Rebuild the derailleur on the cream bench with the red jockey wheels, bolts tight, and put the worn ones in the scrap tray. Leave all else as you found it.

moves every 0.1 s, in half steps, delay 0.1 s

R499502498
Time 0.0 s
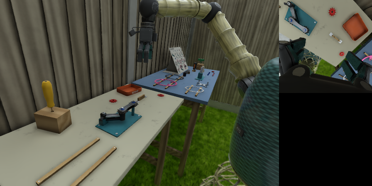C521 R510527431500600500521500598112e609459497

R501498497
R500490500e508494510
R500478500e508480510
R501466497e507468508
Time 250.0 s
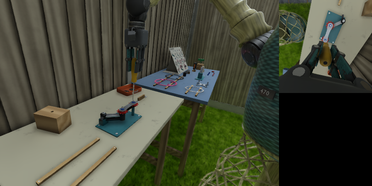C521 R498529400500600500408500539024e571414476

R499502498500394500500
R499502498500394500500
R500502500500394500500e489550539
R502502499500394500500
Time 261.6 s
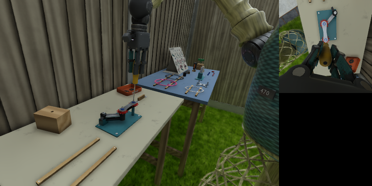C521 R500531401498600499445499584024e573411474

R503504497501552496500
R503504497501554496500
R503504495501554496500e502476460
R503504495501554496500
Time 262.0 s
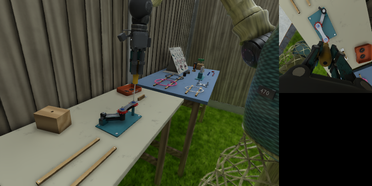C521 R500531400498600500484500599024e574405465

R501504496501552496500
R501504496499552496500e502480460
R503504495499554496500
R503506495499554498500
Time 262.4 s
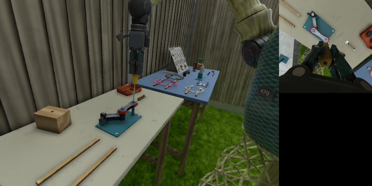C521 R500531400499600500524500597024e576399455

R501506496499552498500e502482458
R501506496499552496500
R499506496499554496500
R501506496499554496500
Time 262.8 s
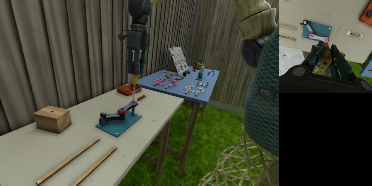C521 R499531400499600500561501579024e577394445

R501506496499552498500e502488458
R501506496499552498500
R499506498499554496500
R499506496499554498500
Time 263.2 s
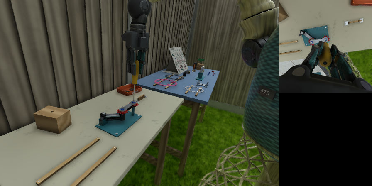C521 R499531400499600500588501548024e578391434

R501506496499552498500e501492456
R499506496499548498500
R499506498498530499500
hold
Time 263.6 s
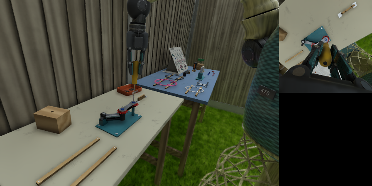C521 R499531400499600500599501512024e579388423

hold
R499506498499522498500
R499506496499546498500
R499506496499552498500e501496456
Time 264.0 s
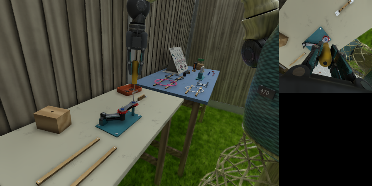C521 R498531400500600500600500498024e579388420

R499506496499548498500
R499506498498530499500
hold
hold
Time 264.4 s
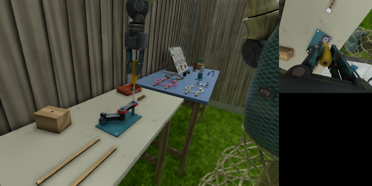C521 R498531400500600500595500469024e580387411

R501498498
R501492498
R501492498499484498500
R501496498500464500500e502500541
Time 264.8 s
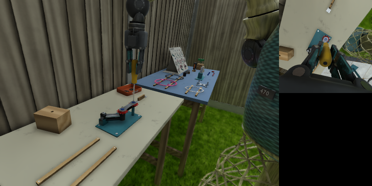C521 R498530400500600500596500471024e581387411

R498500499498434501500
R499502502498408501500
R501502502500394500500e491520601
R500500500500394500500
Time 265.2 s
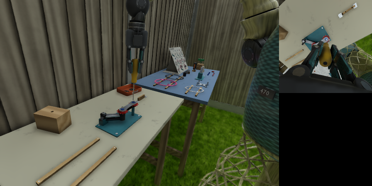C521 R498530400500600500596500527024e580388425

R499500498500394500500e489532602
R500502500500394500500
R500504500500396500500e485542596
R500502500500396500500
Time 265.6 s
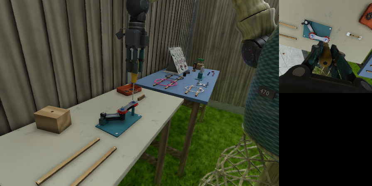C521 R498530400500600500546500589024e577395446

R500502500500394500500
R500502500500394500500e484554584
R500502500500394500500
R498502501499392498500e484558572
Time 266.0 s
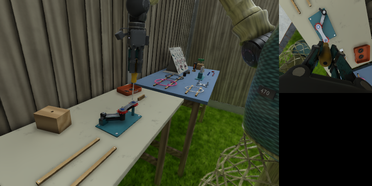C521 R498530400500600500466500594024e573406466

R499502498499394498500
R501502498500394500500e486556558
R502502499500394500500
R500502500498396501500
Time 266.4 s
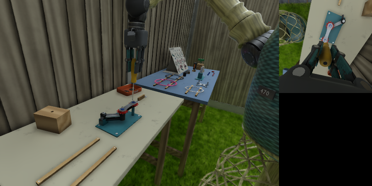C521 R498530400500600500408500540024e569418480

R500502500498394501500e488550543
R500502500500394500500
R500502500500394500500e489546533
R499502498500394500500
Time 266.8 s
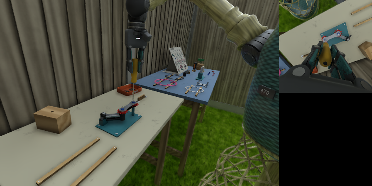C521 R498530400500600500408500460024e566429489

R500502500500394500500e489542526
R500502500500394500500
R502504499500400500500e491536519
R501504498500408500500
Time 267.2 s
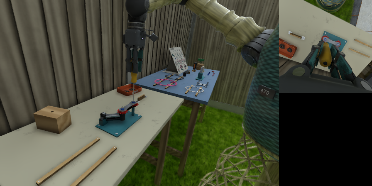C521 R498530400500600500465500406024e564438495

R499504498500424500500
R500502500500440500500e497520511
R502504499500458500500
R500504500500472500500
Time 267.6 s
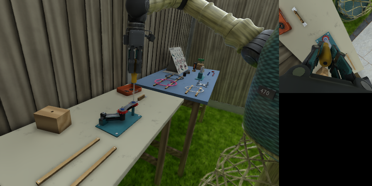C521 R498530400500600500518500402024e562444498

R499508498500484500500
R501510498
R501510498
hold
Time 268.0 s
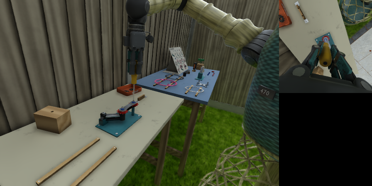C521 R498531400500600500528500404024e562446498

hold
R500506500499516498500
R500506500500534500500e502496499
R501506502500544500500
R501506502500550500500
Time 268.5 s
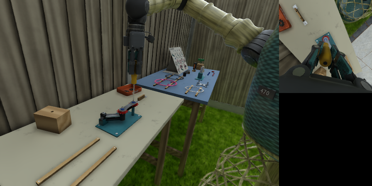C521 R498531400500600500516500401024e562445498

R501506502500554500500
R501506502500556500500
R501506502500556500500e506486494
R502506501500554500500
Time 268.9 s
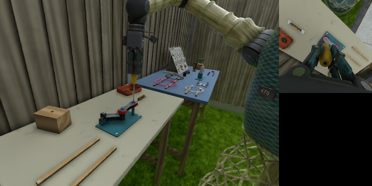C521 R498531401500600500477500403024e563441497

R502506501500556500500
R502506501502556499500e503482491
R502506501501554498500
R502506501501554498500
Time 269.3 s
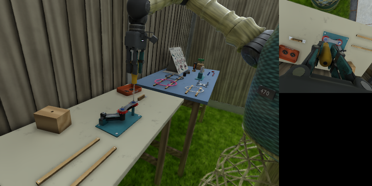C521 R498531401499600500440499420024e565438495

R502506501501556498500
R502506501502556499500
R504506501502556499500e504478486
R504504501501556498500
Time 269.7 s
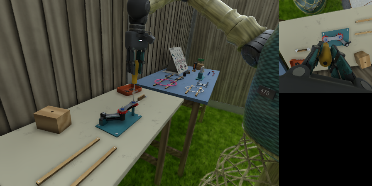C521 R499531401499600499413499451024e566433493

R502506501501554498500
R504506501501554498500
R504504499501554498500e504476480
R504504499503554497500
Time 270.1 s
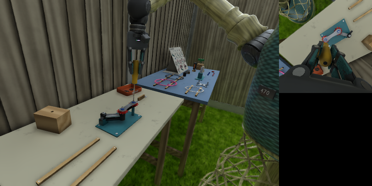C521 R499531401499600499400499490024e568428490

R504506499501554498500e504476478
R506506498501554498500
R506506498501554498500
R504504499501554496500e503476476
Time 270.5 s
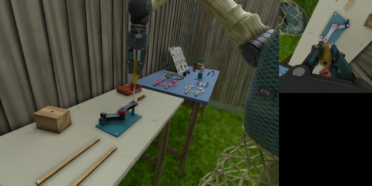C521 R500531401499600499405499531024e569423486

R504504499501554496500
R504504499501554496500
R503504497501554496500e503474470
R503504497501554496500
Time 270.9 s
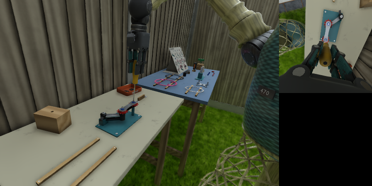C521 R500531401499600499425500566024e571417480

R503504497501554496500e503474468
R505504496501554496500
R503504497501554496500e502474464
R503504495501554496500
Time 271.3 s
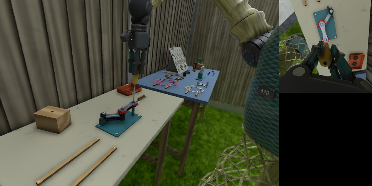C521 R500532401499600499458500591024e573411473

R503504495501554496500e503474461
R503504497499554496500
R503504497499554496500
R503504495499556496500e502476460
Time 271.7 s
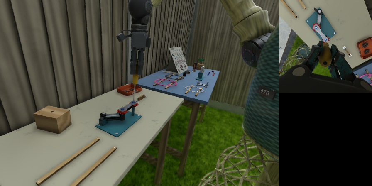C521 R500532400499600500498500600024e574404465

R501504496501554496500
R501504496501554496500
R501504496499554496500e504482459
R501504496499554498500
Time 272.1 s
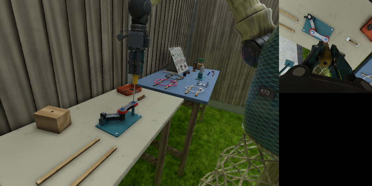C521 R500532400499600500539500592024e575398454

R501504496499554498500e504484459
R501504496499554498500
R501504498499554496500
R499506498497554497500
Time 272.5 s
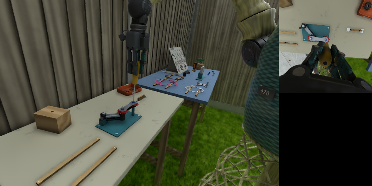C521 R499532400499600501572500569024e577394444

R499506496499554498500e502486458
R501506496499554498500
R499506498499554498500
R499506498499550498500
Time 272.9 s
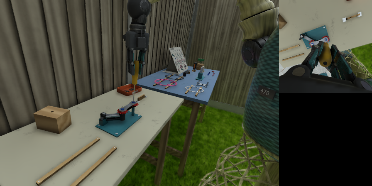C521 R499532399499600500594501534024e578391433

R499506498499532498500
hold
hold
hold
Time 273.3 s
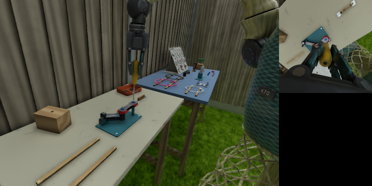C521 R499532399499600501599501510024e579389426

R499506498498522499500
R499506498498546499500e501496468
R499506498499554498500
R499506498499550498500
